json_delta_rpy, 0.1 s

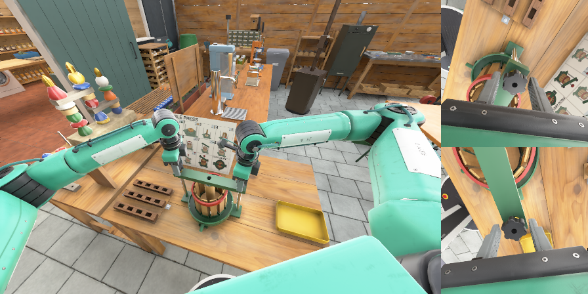R 421 -170 245, -1 0 -100, 80 -60 -1, 47. L 548 52 242, 0 -1 -100, 98 -22 0, 47. Base. Camera 137 -20 699, 72 -17 -67, -23 -97 0

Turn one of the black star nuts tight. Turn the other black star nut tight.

{"right": {"position": {"x": 0.0, "y": -0.4, "z": 0.2}, "rotation": {"roll": 0.0, "pitch": 0.1, "yaw": 2.6}}}
